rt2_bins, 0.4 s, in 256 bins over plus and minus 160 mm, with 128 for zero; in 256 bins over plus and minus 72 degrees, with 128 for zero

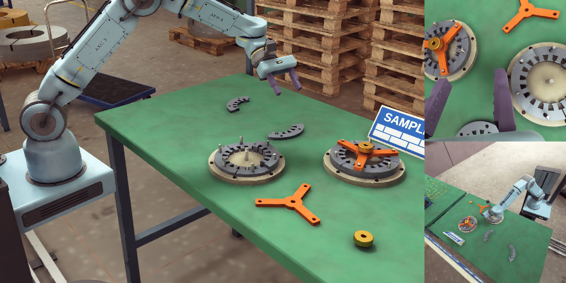R 539 -403 207, -21 -74 -64, -95 31 -4, 53. Base. Camera -343 -1116 636, 59 66 -46, 74 -68 -2

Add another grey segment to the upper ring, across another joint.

0 169 136 133 122 127 158 66 128 128 128
